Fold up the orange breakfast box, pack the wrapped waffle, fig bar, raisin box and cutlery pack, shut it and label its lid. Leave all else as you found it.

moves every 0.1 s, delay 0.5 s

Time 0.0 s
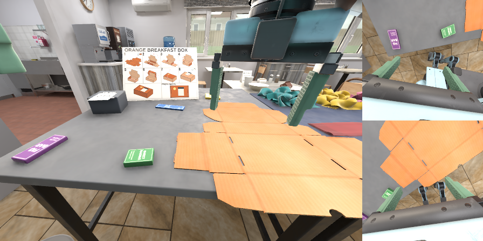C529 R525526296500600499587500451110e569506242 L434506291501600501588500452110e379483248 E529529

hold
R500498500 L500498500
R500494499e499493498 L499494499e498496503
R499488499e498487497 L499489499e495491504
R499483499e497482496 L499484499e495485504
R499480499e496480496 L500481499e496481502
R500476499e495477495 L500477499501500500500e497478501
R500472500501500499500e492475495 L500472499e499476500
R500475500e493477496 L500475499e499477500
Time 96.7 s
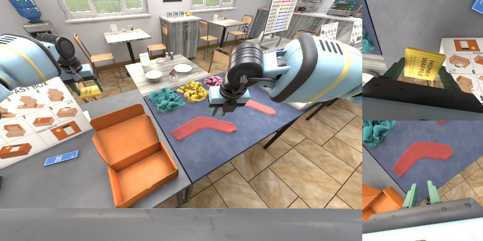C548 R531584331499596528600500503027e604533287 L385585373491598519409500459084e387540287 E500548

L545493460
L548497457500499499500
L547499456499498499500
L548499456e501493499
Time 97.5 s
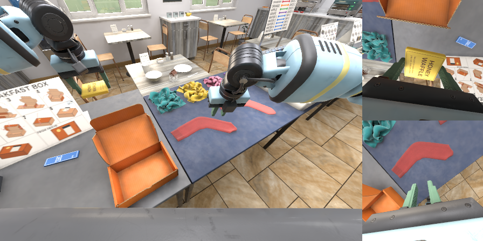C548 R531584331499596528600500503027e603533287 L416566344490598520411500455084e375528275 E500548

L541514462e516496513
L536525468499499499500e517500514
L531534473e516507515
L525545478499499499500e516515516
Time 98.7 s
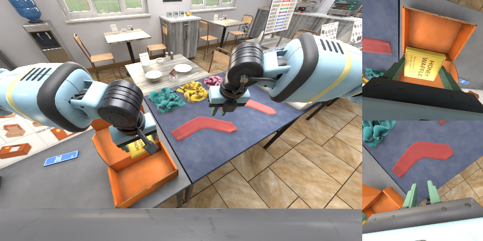C548 R531583331500596528600500502027e604532287 L461597303488598518414499450084e390533288 E500548

hold
L499499500
hold
L500507500
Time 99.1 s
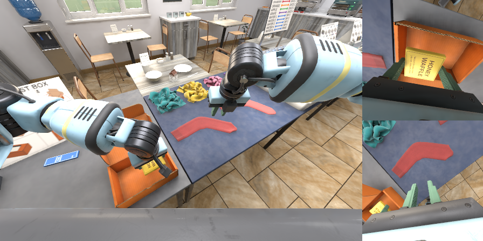C548 R531584331500596528600500502027e603532287 L466617298488598518414499448084e398546293 E500548

L500526500
L499542500
L500545500
L500538500500501499500
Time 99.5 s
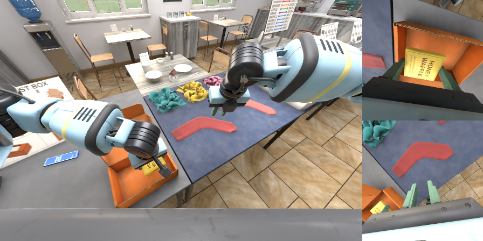C548 R531584331500596528600500503027e603532287 L466617298489598518414500448084e398546293 E500548

L500527500
L500517500500500500511
hold
hold
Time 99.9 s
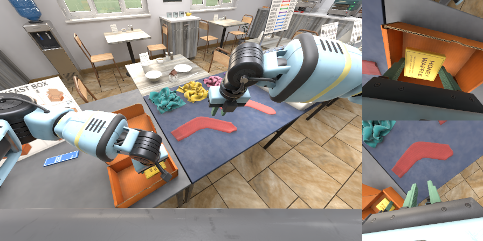C548 R531584331500596528600500502027e604532287 L466629298488598517415499448084e399552293 E500548

hold
hold
L500500500
hold
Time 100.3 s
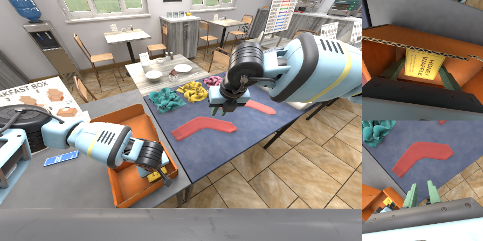C548 R531583331500596528600500502027e604532287 L466640298489598517414499449095e400560293 E500548

hold
L500475500e497483501
L498451500500499500470e492468501
L493442501500492499500e486465497
L486447499499484498500e480471492
L477449499499471496500e470474485
L468453498499460494500e463478478
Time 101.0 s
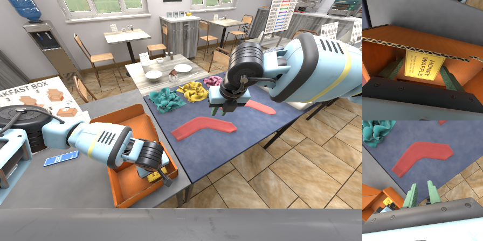C548 R531584331500596528600500502027e603532287 L466640298489598517414499449095e400560293 E500548

L462455498499453493500e459480471
L460457497498450493500e459483466
L459460495498449494500e460485462
L457466491498449495500e461489458
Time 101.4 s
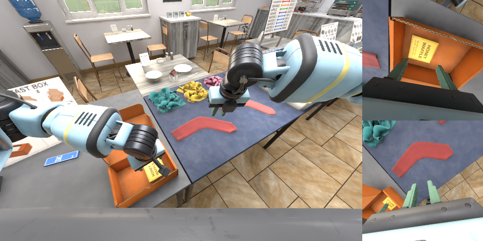C548 R531584331499596528600500503027e603533287 L463618298489598516421501439066e395548292 E500548

L455475485497449496500e461496453
L453484480497449497500e464502449
L451492475496449498500e467505443
L449497470495449499500
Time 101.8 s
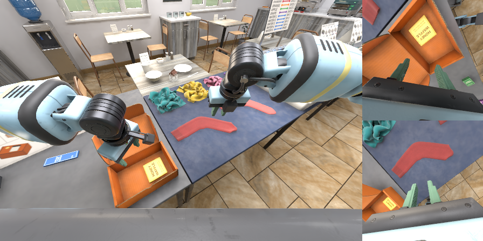C548 R531583331499596528600500503027e604532287 L449598297492599508474506404065e378539280 E500548

L449499469495450501500
L449500469495450503500
L449500469494450504500
L449500469493450504500
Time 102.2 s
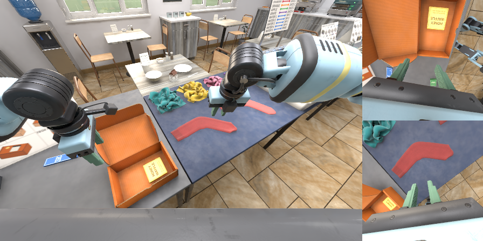C548 R531584331499596528600500503027e604533287 L430587291496600500548502412065e362536260 E500548

L449499469493450505500
L449499469493450507500e503514448
L449500469492450508500e507504450
L450500470492451508500e509487454
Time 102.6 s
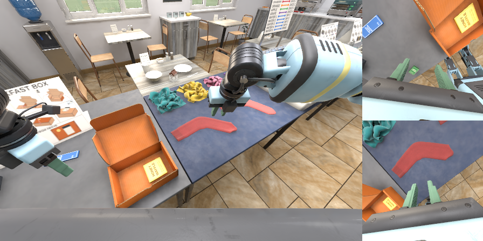C548 R531584331499596528600500503027e604533287 L408587278500600492595497469065e351542232 E500548

L450500470491452509500e511471459
L450499470491453510500e512470466
L450499471491454512500e511479474
L449498471491453513500e509488480
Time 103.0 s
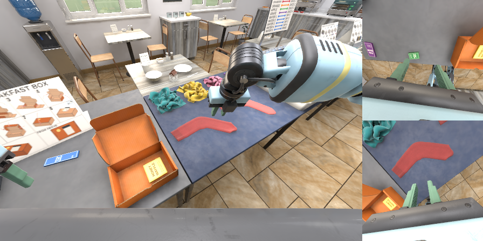C548 R531584331499596528600500503027e604533287 L387587264504598483591504542065e350548207 E500548

L449500469490452513500e507491486
L451502469489453514500e505491491
L455510469488453516500e503492495
L461519471488454517500e502493498
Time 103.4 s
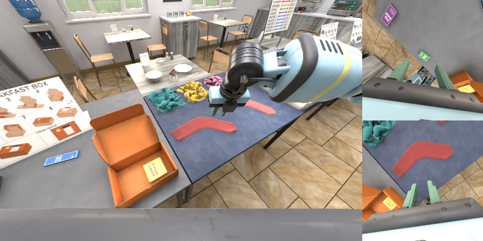C548 R531584331499596528600500503027e604533287 L368587252508597475547518586065e355540189 E500548

L468531472488455519500e500495502
L474541472487456520500e498491508
L478546473487456520500
L480548473487456521500
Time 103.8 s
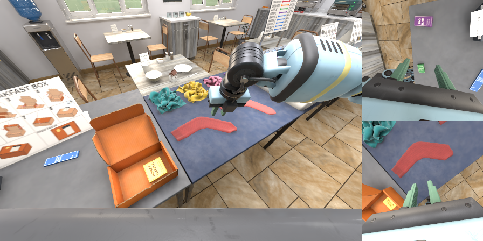C548 R531584331499596528600500503027e604533287 L344587238512594467468535588065e358535182 E500548

L482546475487458520500
L483542476488461518500
L489529485493474513500
L495514493497488507500
